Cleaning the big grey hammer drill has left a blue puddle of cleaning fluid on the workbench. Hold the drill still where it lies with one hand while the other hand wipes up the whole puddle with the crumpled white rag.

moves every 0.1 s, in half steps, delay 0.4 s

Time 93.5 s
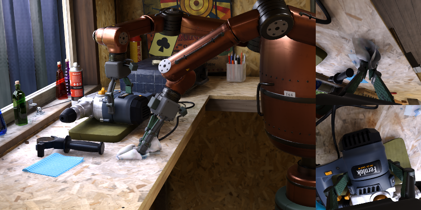C515 R462623722501600502455502411121e513550790 L483638648449584481536500407004e584534632

L494502472
L504502467
L514502469
L524502477
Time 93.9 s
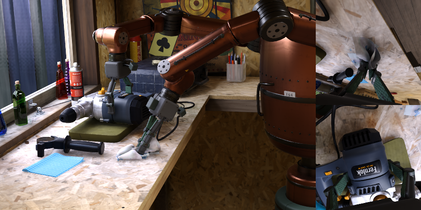C515 R462623722501600502455502411121e513550790 L482638647449584481536500407004e584536631

L529502486
L528502500
L525502508e502480512
L515502517e497486518
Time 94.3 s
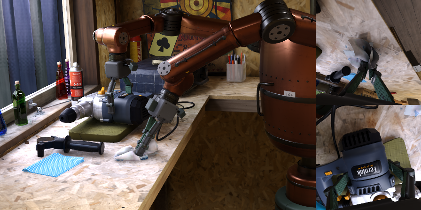C515 R462623722501600502455502411121e513550790 L482638643449584481536500407004e585537628

L506502522e494492519
L494502519e490508513
L488502513e490514509
L489502500e494516500
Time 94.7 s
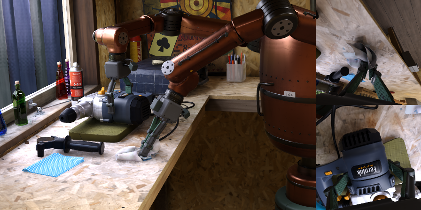C515 R462623722501600502455502411121e513550790 L486638643449584480536500407004e586534628

L494502489
L501502481
L503502475
L504502474
